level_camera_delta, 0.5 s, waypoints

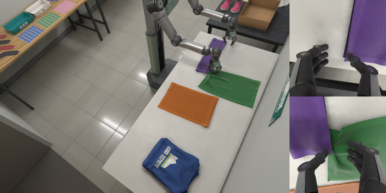R 434 1411 1109, 5 100 -2, 85 -5 -53, 50, tips 0 -35 145, 23 33 147, 0 33 147, -23 33 147. L 654 1427 1467, 5 100 -3, -86 6 51, 51, tips 0 35 145, 23 -33 147, 0 -34 147, -23 -33 147. Base. Camera 2266, -12 84 53, 99 14 0

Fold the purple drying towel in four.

R517479488492500487500t500499500i500501500m500501499r500500500 L518477488491500487501t500501500i500500500m500499499r500499500 B500500500
